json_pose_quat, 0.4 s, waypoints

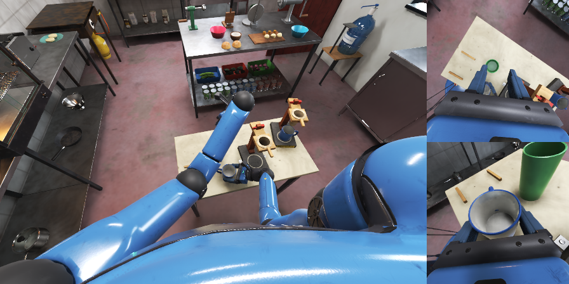R 432 -180 55, 45 74 -51, 85 -52 0, 81. L 565 -170 355, 39 16 -91, 38 -92 0, 46. Base. Camera 100 -16 943, 53 -12 -84, -22 -97 0
{"right": {"position": [0.432, -0.180, 0.055], "rotation": [0.244, -0.758, -0.425, -0.432], "gripper": 0.081}, "left": {"position": [0.565, -0.170, 0.355], "rotation": [0.043, -0.957, -0.191, -0.214], "gripper": 0.046}, "base": [0.000, 0.000, 0.000]}

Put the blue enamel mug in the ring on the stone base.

{"right": {"position": [0.440, -0.192, 0.068], "rotation": [0.180, -0.803, -0.316, -0.473], "gripper": 0.071}, "left": {"position": [0.564, -0.169, 0.355]}, "base": [0.000, 0.000, 0.001]}
